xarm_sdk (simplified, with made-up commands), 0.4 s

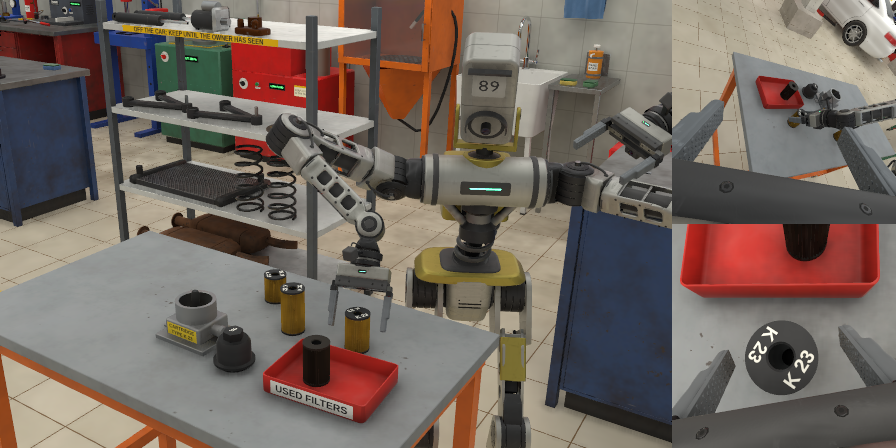R 425 -287 62, 54 -9 -83, -17 -98 0, 100. L 407 172 428, 43 -81 -41, -75 -57 34, 110. Base. Camera 1784 -239 815, -93 -6 -36, -7 100 1
right.set_servo_cartesian([425.5, -286.6, 62.1, -179.8, -33.5, -10.1])
right.set_gripper_position(776)
left.set_servo_cartesian([407.1, 172.4, 428.2, 140.2, -57.9, -17.3])
left.set_gripper_position(850)
base.move(0.0, 0.0, 0.0)

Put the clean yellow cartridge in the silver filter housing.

right.set_servo_cartesian([425.4, -286.7, 63.1, -179.8, -33.5, -10.1])
right.set_gripper_position(378)
left.set_servo_cartesian([407.2, 172.3, 428.2, 140.1, -57.9, -17.3])
